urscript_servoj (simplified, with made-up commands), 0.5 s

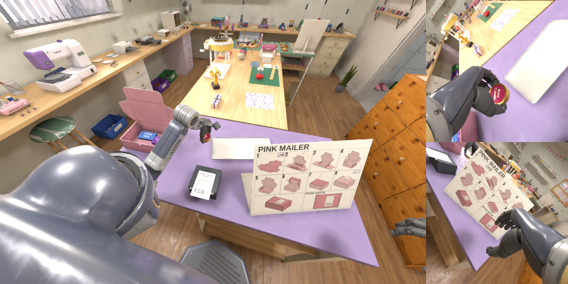R joints 102 74 -76 107 111 -74 -47, 377 -341 1011, 12 13 -98, 65 73 18, 60, tips 15 9 125, 21 84 126, 4 84 125, -13 85 121, -28 87 109. L joints 64 38 -55 106 25 -88 17, 497 335 921, 1 0 -100, -98 -21 -1, 51, tips 15 -13 124, 21 -78 125, 4 -80 125, -13 -73 122, -28 -90 109. Torso joints 570. Base. Head 32 48. Camera 99 41 1430, 56 36 -74, 53 -85 0
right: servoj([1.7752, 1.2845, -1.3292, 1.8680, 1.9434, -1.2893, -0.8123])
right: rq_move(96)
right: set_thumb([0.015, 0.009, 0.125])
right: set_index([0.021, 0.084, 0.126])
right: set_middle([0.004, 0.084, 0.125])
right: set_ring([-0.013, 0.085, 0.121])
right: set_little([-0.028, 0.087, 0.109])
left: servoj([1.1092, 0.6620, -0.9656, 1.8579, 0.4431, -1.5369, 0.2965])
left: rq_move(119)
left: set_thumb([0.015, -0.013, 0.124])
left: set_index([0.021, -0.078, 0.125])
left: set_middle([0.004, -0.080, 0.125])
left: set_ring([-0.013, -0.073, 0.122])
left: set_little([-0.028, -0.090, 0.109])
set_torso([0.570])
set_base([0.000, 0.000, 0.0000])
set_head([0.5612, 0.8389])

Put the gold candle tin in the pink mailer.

right: servoj([1.7753, 1.2829, -1.3315, 1.8681, 1.9412, -1.2879, -0.8135])
right: set_little([-0.028, 0.086, 0.109])
left: servoj([1.2764, 0.6083, -0.9137, 1.8969, 0.3072, -1.6150, 0.3828])
left: rq_move(158)
left: set_thumb([0.015, -0.024, 0.123])
left: set_index([0.021, -0.072, 0.124])
left: set_middle([0.004, -0.075, 0.125])
left: set_little([-0.027, -0.090, 0.109])
set_torso([0.571])
set_base([0.000, 0.000, -0.0001])
set_head([0.5594, 0.8392])
